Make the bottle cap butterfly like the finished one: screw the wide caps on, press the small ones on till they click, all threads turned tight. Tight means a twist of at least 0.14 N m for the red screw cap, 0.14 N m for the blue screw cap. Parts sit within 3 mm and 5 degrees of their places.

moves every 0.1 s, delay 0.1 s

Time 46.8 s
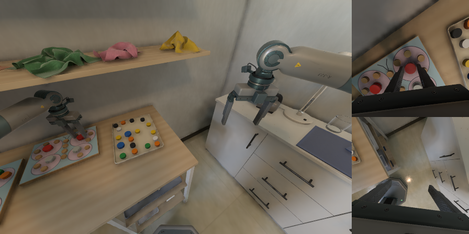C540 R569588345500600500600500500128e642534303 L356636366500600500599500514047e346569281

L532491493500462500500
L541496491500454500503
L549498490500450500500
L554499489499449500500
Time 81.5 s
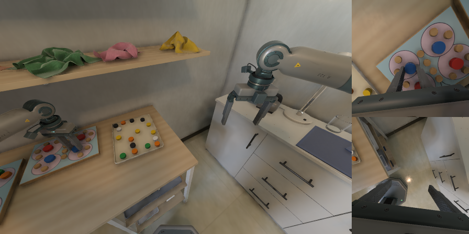C540 R569588346500600500600500500128e641534303 L363637345500600500400500507039e339570264

L500501499500570500500
L500501499500570500500e500496502
L500501499500570500500
L500501499500569500500
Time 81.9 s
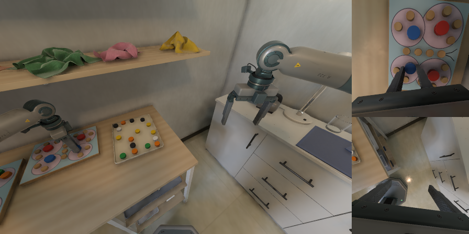C540 R569588346500600500600500500128e641534303 L363637345500600500438500578039e339570264

L500501499500569500500
L500501499500569500500
L500501499500569500500
L500501499500569500500
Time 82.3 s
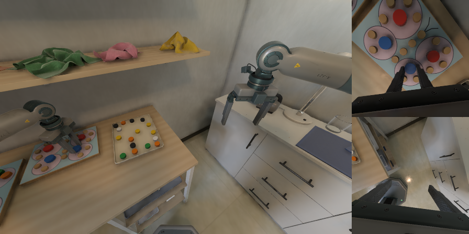C540 R569588346500600500600500500128e641534303 L363638345500600500516500599039e339569263

L500501499500570500500
L500501500500570500500
L500501500500570501500
L500501500500567501500
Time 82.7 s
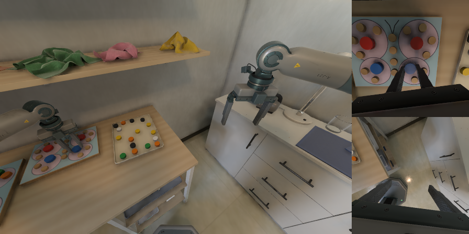C540 R569588346500600500600500500128e641534303 L363638345500600500583500556041e339568263

L501500499500548501500
L501500499500526500500
hold
hold
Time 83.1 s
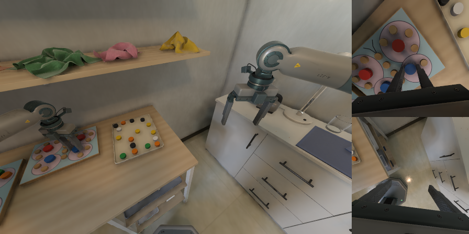C540 R569588346500600500600500500128e641534303 L363638345500600500600500501041e339569263

hold
L500499499500501500510
L500499499500501500507
hold
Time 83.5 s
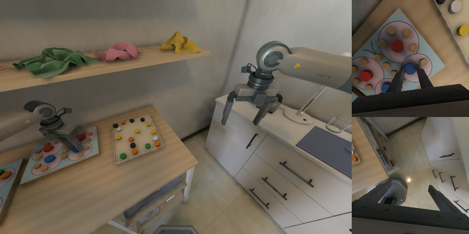C540 R569588346500600500600500500128e641534303 L363638345500600500600500496048e339569264

hold
L501497499
L501489499
L502480499
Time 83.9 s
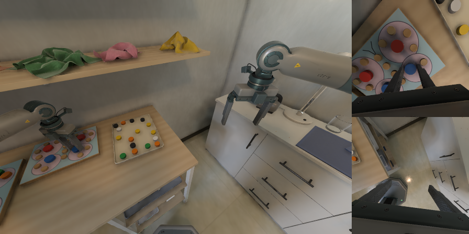C540 R569588346500600500600500500128e641534303 L363638345500600500600500496047e339569263

L509478500
L519484502
L534491503
L546496505500500500493
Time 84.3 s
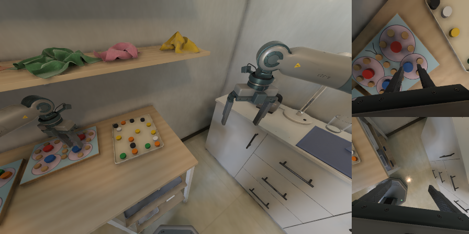C540 R569588346500600500600500500128e641534303 L366632346500600500600500496047e339568264

L557498506e513511531
L563499507
L566499507
L568499507
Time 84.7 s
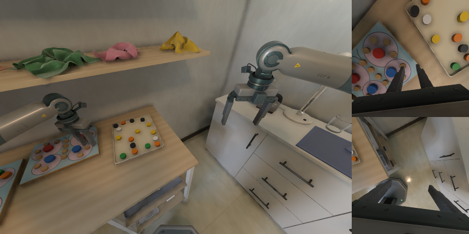C540 R569588346500600500600500500128e641534303 L385632348499600500600501496040e343571273

L568499507
L568499507
L567499507
L566500506
